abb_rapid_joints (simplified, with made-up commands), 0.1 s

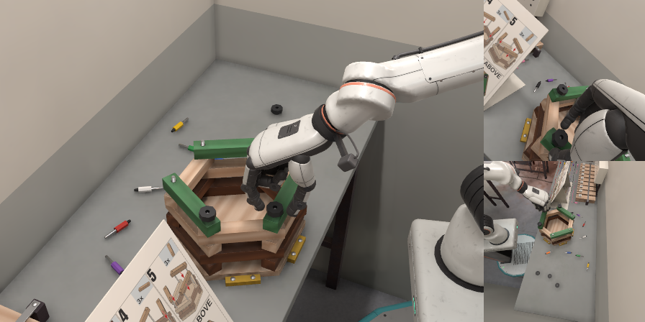R joints -16 -24 130 -31 48 18, 478 91 182, 0 0 -100, 100 -8 0, 22, tips 21 36 177, 21 97 178, 9 61 105, -14 57 94, -31 56 84. Torso joints 404. Base. Camera 424 879 969, 11 -75 -65, -99 -15 0
MoveAbsJ [-15.7,-24.5,129.6,-30.7,48.1,17.6], v10, fine, tool0;
g_MoveTo 22.2;
Set_thumb [21.4,35.9,176.7];
Set_index [21.4,97.3,178.0];
Set_middle [9.3,61.4,105.1];
Set_ring [-13.8,56.9,93.6];
Set_little [-30.6,55.9,84.5];
Set_torso [404.5];
Set_base [0.0,0.0,0.0];

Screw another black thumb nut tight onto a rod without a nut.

MoveAbsJ [-15.8,-24.5,129.6,-31.4,48.2,18.5], v30, fine, tool0;
g_MoveTo 17.3;
Set_thumb [21.4,40.9,176.7];
Set_index [21.4,92.3,178.0];
Set_middle [9.1,61.5,104.6];
Set_ring [-13.9,56.9,93.5];
Set_little [-30.4,55.9,84.6];
